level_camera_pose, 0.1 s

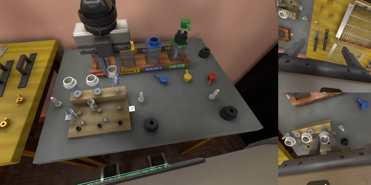R -76 259 255, 0 100 -1, 99 0 14, 26. L -439 104 220, 0 100 0, -98 0 -20, 110. Base. Head -11 56. Camera 1210, 0 83 56, 100 0 0
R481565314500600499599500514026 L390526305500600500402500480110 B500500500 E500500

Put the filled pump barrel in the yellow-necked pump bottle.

R482553317500600500599500514021
